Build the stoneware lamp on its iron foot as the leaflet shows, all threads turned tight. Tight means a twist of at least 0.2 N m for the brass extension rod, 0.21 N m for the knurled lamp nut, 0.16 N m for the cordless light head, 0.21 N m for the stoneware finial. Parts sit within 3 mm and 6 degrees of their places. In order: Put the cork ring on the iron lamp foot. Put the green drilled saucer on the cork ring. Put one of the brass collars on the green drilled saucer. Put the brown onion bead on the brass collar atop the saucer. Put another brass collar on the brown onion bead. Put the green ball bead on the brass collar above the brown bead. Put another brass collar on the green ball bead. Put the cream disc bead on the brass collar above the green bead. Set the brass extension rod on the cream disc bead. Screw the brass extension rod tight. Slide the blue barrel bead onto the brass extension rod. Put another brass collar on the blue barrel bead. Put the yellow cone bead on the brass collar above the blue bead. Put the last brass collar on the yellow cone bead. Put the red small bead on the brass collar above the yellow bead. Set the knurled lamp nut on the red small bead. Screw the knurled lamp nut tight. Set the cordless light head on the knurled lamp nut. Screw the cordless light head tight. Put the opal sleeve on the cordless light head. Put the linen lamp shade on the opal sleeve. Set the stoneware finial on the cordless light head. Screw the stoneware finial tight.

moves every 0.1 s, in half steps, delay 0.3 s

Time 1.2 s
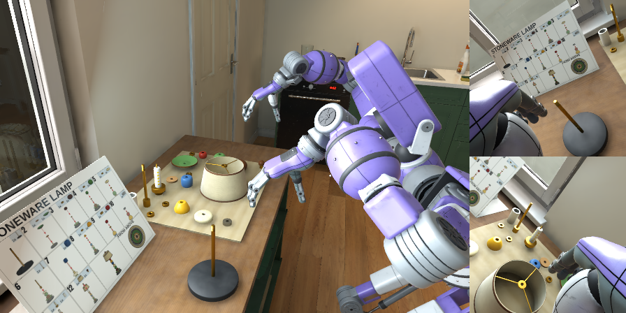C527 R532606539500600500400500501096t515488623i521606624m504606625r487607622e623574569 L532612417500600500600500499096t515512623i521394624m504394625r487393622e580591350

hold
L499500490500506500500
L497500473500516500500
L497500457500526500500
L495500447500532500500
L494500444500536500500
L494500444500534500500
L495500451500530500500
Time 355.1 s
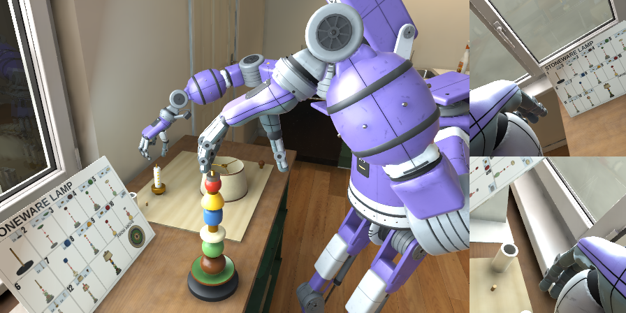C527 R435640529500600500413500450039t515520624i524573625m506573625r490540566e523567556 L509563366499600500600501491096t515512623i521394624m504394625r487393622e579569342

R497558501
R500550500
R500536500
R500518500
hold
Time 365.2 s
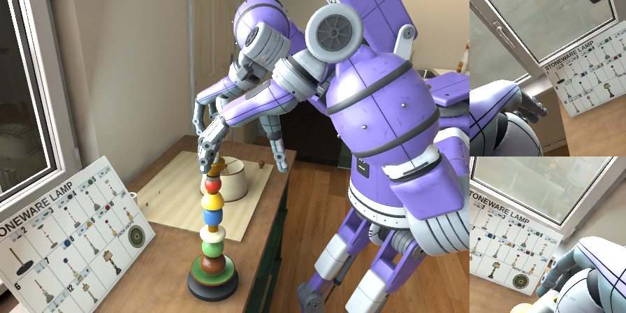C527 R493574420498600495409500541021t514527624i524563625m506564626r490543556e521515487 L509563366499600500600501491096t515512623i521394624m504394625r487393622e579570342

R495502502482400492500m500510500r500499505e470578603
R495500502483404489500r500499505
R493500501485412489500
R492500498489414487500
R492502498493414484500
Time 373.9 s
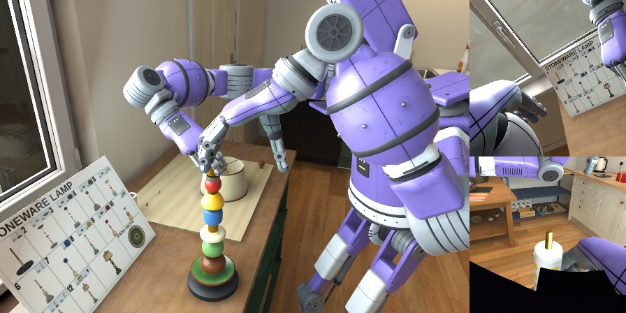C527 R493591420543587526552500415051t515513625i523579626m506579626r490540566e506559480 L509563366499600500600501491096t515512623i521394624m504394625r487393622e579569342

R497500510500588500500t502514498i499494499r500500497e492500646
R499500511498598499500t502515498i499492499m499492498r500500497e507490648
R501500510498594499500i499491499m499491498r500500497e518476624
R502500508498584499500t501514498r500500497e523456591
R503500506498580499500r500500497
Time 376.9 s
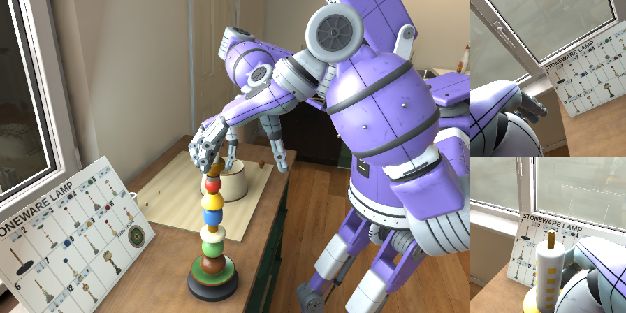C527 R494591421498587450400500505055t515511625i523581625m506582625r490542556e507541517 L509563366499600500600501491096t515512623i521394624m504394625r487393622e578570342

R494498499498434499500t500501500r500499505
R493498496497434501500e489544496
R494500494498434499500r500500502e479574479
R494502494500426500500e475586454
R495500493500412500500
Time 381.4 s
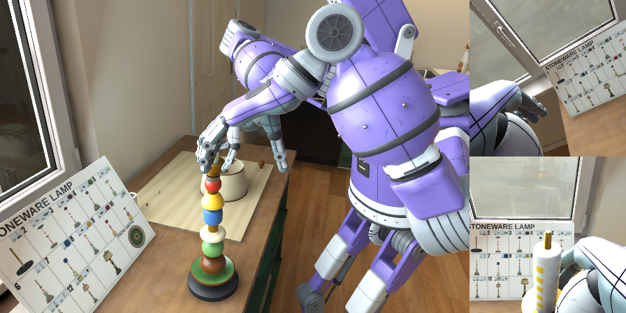C527 R494591421470586459419500559048t513515624i523577625m507578625r489543555e508534495 L509563366500600500600500491096t515512623i521394624m504394625r487393622e579569342

R500500500501498498500t499500500i500499500m500499500
R500500500501494498500t499499500i500501500m500501500
R500500500500490500500t499499500i500502500m500502500
R497500501500466500500t500498500i500502500m500502500
R494500503500430500500t500497500i500503500m500503500e497508597
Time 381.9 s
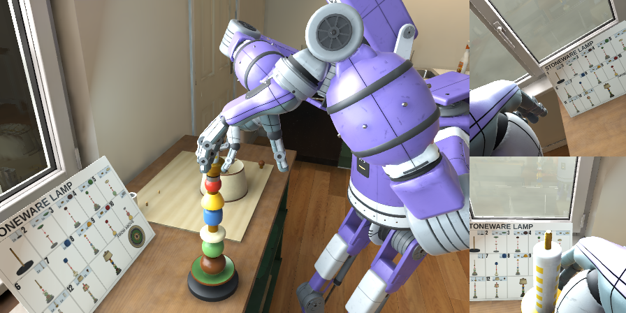C527 R494591421471586459419500559049t514514624i524578625m507578625r489543555e508534494 L509563366499600500600501491096t515512623i521394624m504394625r487393622e579569342

R493500505500406500500t500497500i500503500m500503500
R493500505500398500500r500499502
R493502501500406500500t501499500r500499505e513530601
R494500499498418499500t501500500i500501500r500499506e516510566
R495498497498428499500r501499505
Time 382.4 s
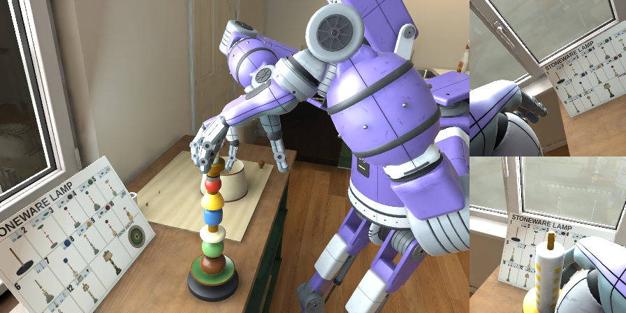C527 R494591421493587451401500515056t514511624i524581625m506582625r489543555e507536513 L509563366499600500600501491096t515512623i521394624m504394625r487393622e579569342

R492498498498434499500r501499505
R492496498498438499500r500499504
R493498496498440499500r500499503
R494500494499438502500e478576478
R495502493500426500500e472592452
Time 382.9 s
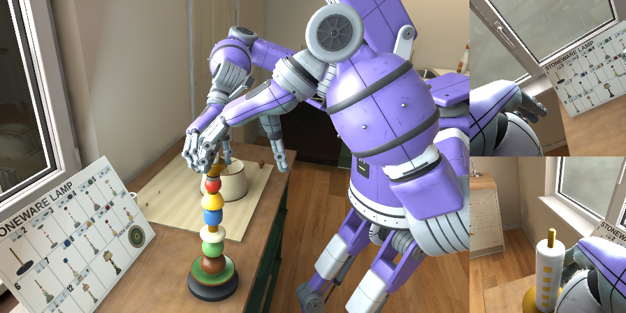C527 R494591421528587460418501443058t514510624i524583625m506583625r490541563e510541529 L509563366499600500600501491096t515512623i521394624m504394625r487393622e578570342

R497502494500412500500
R499502493498404499500
R500498491498400499500
R503500490500406500500
R505500491501418503500e514478355
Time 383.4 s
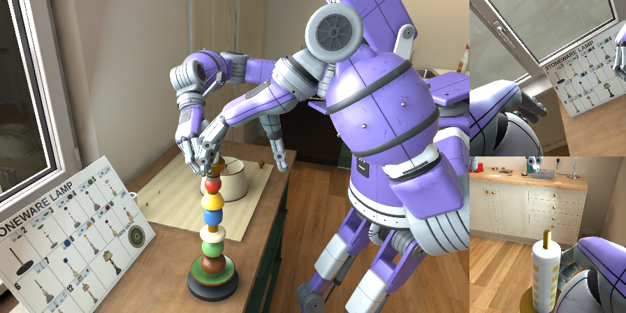C527 R493591420548587486471501404058t514510624i524583625m506583625r490540566e504559518 L509563366500600500600500491096t515512623i521394624m504394625r487393622e578570342

R504500493501432503500e528472367
R501498498501462503500e521482420
R500500500503488502500
hold
hold
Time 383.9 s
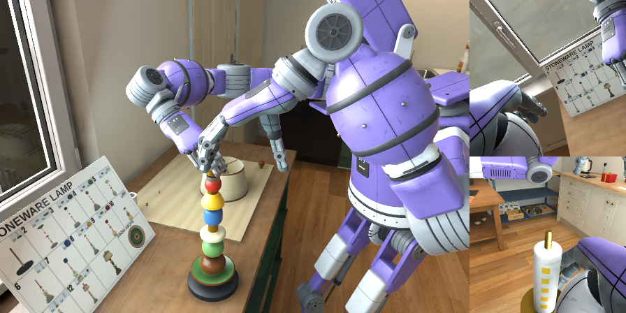C527 R493591420544587523550498413058t514510624i524583625m506583625r490540566e505559482 L509563366499600500600501491096t515512623i521394624m504394625r487393622e579569342

hold
R500500500t501501500i500499500m500499500
Rt501505500i500495500m500495500
R499500502500504500500
R500500500500506500500t500505500i500495500m500495500
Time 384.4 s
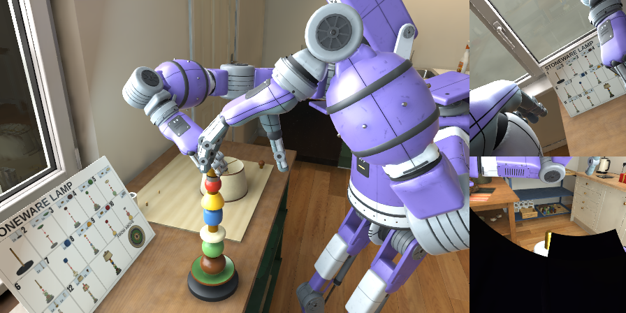C527 R493591420542587527554499416058t514510624i524583625m506583625r490540566e507558478 L509563366500600500600500491096t515512623i521394624m504394625r487393622e579569342

R500500500500510500500t500499500i500495500m500498500
R499500502500518500500t500503500i500499500
R497502505500544500500t501510499i499497500m500496499r500501498
R496500507500572500500t501516498i499495499m500494498r500500497
R497500510499588502500m500494498r500500497e492500651
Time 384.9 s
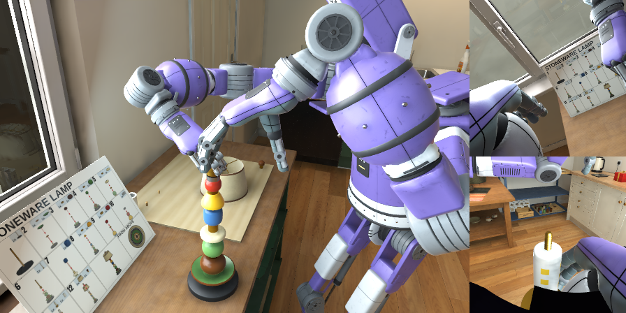C527 R493591420543587525550500414050t515513624i524578625m507579626r490540566e506558481 L509563366499600500600501491096t515512623i521394624m504394625r487393622e579569342

R500500509499596502500t501516498i499492499m499492498r500500497e507484648
R502500508498594499500t501515498r500500497e518472624
R501500507498586499500r500500497
R502500505498578499500r500500497e527440567
R503500506497572501500
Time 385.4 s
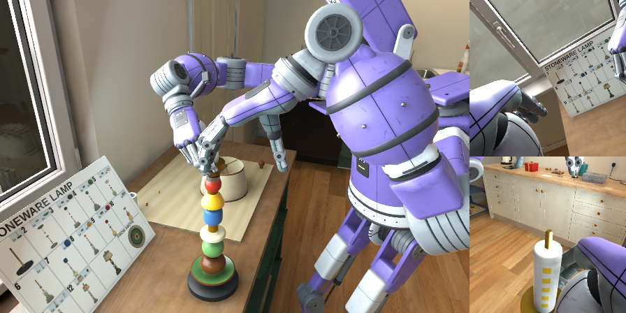C527 R493591420549587495487501401048t515516624i524578625m507578625r490540562e503559513 L509563366499600500600501491096t515512623i521394624m504394625r487393622e578570342

R504500505498562499500m500493499r500501497
R505500503499562497500e511466509
R505500503501566498500e501488494
R506500501500570500500m500492498r500501499
R506500501500576500500
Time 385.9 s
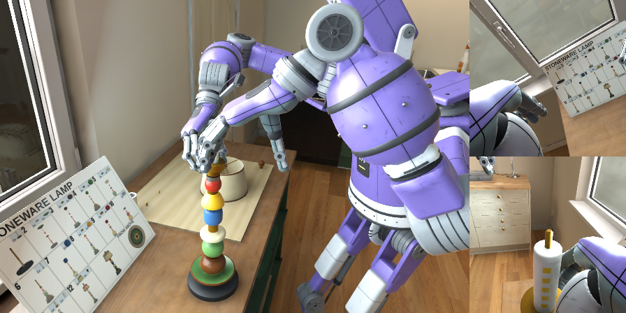C527 R493591421533587463425500433047t515515624i524577625m506578625r490541558e509544529 L509563366499600500600501491096t515512623i521394624m504394625r487393622e579570342

R507500499500586500500e486474422
R508500498502596501500
R508500498502604501500e494466364
R507500495502598501500
R505498496502564501500
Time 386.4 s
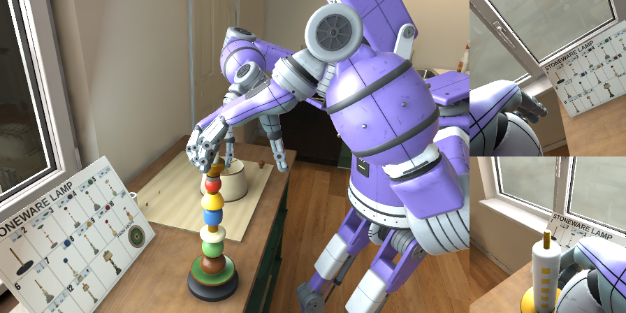C527 R494591421503586450400501496047t515515624i524577626m506578625r490542556e508540520 L509563366500600500600500491096t515512623i521394624m504394625r487393622e579569342

hold
hold
R500500500
Rt502512499i500494499m500494499r500501500
Rt501505500i500498500m500498500
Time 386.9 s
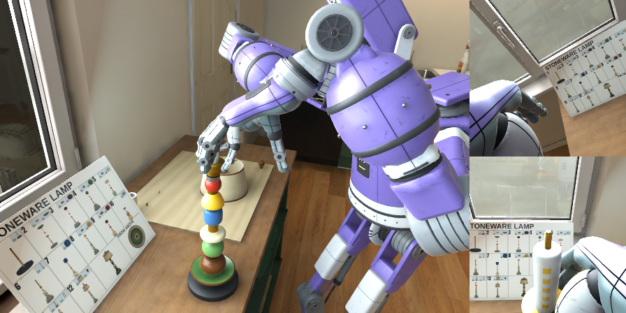C527 R494591421470586459419500558047t514515624i523577626m506578625r490542556e508536495 L509563366500600500600500491096t515512623i521394624m504394625r487393622e578569342

R500500500500498500500t500499500i500501500m500501500r500499500
R500500500500492500500t500499500m500501500r500499500
R498500499500484500500t500498500i500502500m500502500
R495500502500454500500t500498500i500502500m500502500e497502563
R494500503501418498500t500496500i500504500m500504500
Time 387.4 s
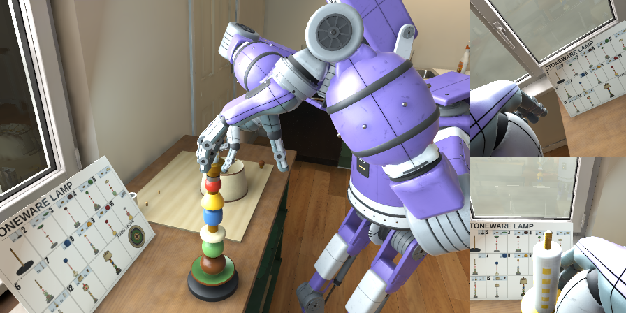C527 R494591421471586459419500558049t514514624i524578626m506579625r490543556e507536495 L509563366499600500600501491096t515512623i521394624m504394625r487393622e579569342

R493500505500400500500r500500502e505524635
R493502505500398500500m500501500r500499505e513530621
R493500501500410500500t501500500r500498506e514528590
R494498499498422499500m501500500r500499506e515510556
R494498499498430499500r500500505
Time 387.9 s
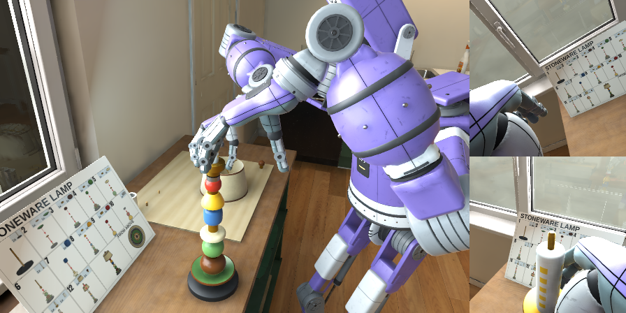C527 R494591420496587450400500508058t514510624i524582626m506583625r490542556e507538515 L509563366499600500600501491096t515512623i521394624m504394625r487393622e579570342

R492498498498434499500
R493500496498438499500r500500502
R494498494497438501500e482562488
R495500493499430502500e474590465
R496502495500418500500e472582434
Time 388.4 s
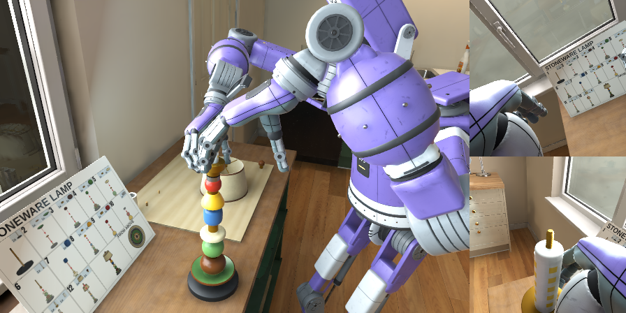C527 R493591421531587461421501439058t515510624i524583626m506583625r490541565e509543529 L509563366499600500600501491096t515512623i521394624m504394625r487393622e579570342

R498500495500406500500
R500500491500400500500
R501500489500404500500
R503500490500412500500e507488353
R504502493502422501500e523474355
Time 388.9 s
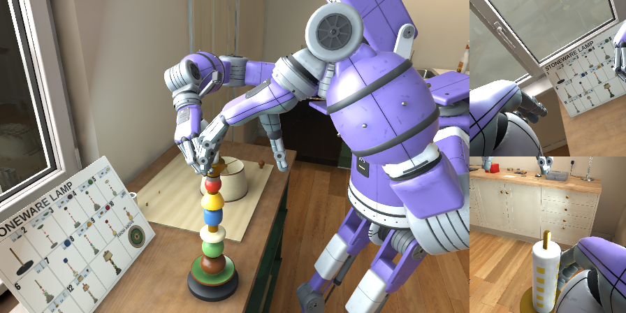C527 R493591421549587491481500402058t515510624i524583626m507584625r490540566e503561515 L509563366499600500600501491096t515512623i521394624m504394625r487393622e579569342

R502500497501446503500
R501498498503478504500
hold
hold
R500500500t500501500i500499500m500499500
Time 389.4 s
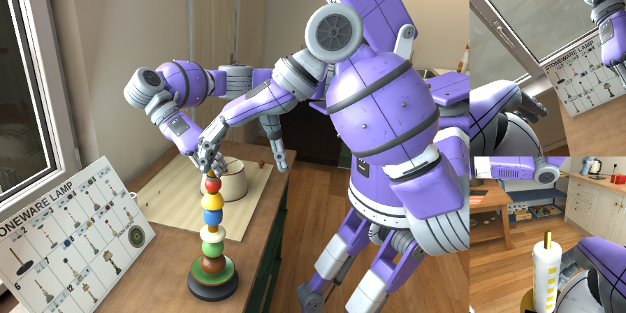C527 R493591420543587525553498415058t515510624i524583626m507584625r490540566e506559480 L509563366499600500600501491096t515512623i521394624m504394625r487393622e579569342

R500500500500502500500t500505500i500495500m500495500
R500500500500504500500
R500500500500506500500t500504500i500495500m500495500
R499500502500510500500t500499500i500495500m500495500
R499500502500518500500t500502500i500499500m500499500
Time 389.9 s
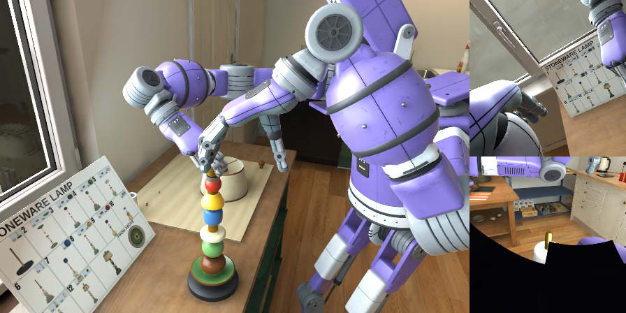C527 R493591420542587527554500416055t515511624i524581626m507582625r490540566e506559478 L509563366499600500600501491096t515512623i521394624m504394625r487393622e579570342

R497500505500544500500t501508499i500497499m500497499r500500499
R496500507500570500500t502515498i499495499m500495498r500500497e481508629
R499500511500588500500t502516498i499494499m499494498e492500651
R499500511498596499500t502516498i499492499m499492498r500500497e508488646
R500500509498596499500t502514498r500500497
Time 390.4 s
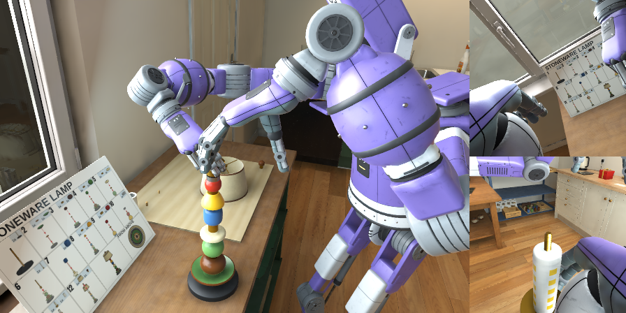C527 R493591420546587519538500407050t514513624i524577626m507578626r490540566e504560489 L509563366499600500600501491096t515512623i521394624m504394625r487393622e579570342

R502500508498586499500t501514498e524458596
R503500506498576499500r500500497
R504500505500572500500
R504500505500566500500r500501497
R507500504500564500500
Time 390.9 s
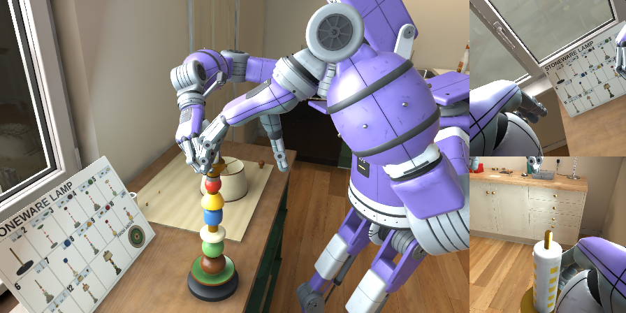C527 R493591421545587479457500410048t515515624i524577625m506578625r490540561e505555523 L509563366499600500600501491096t515512623i521394624m504394625r487393622e579569342

R507500504500568500500e501486494
R506502501500574500500r500501499e491496475
R506500501500580500500
R507500499500590500500e486470414
R508500498500600500500r500501499
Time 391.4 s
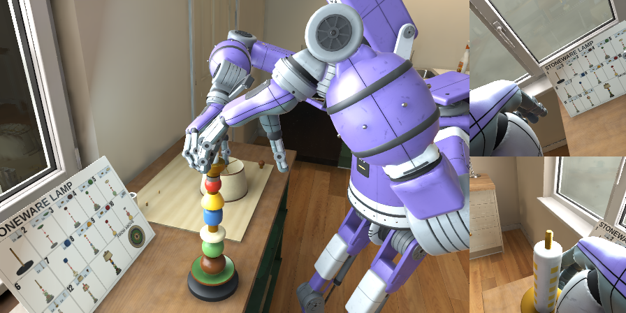C527 R493591421523587456411500455048t514515624i524577625m506578625r490541557e509544529 L509563366500600500600500491096t515512623i521394624m504394625r487393622e579569342

R508500498500602500500e494474362
R507500495502594501500
R505498496502556501500
hold
hold
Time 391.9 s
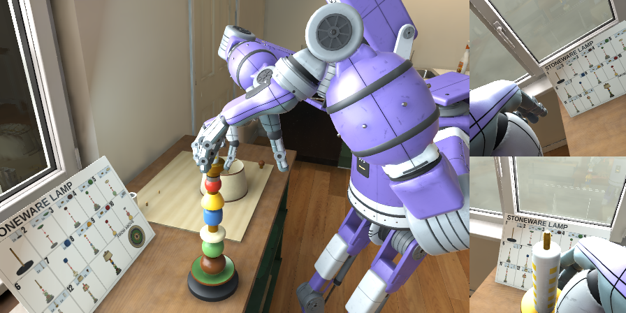C527 R494591421481586453407501538048t514515624i524577625m506578625r490543556e506538505 L509563366500600500600500491096t515512623i521394624m504394625r487393622e578570342

R500500500t504515498
Rt503511499i499495499m500494499
Rt500503500i500498500m500498500
R500500500501496498500t499499500i500501500m500501500
R500500500500490500500t500499500i500501500m500501500
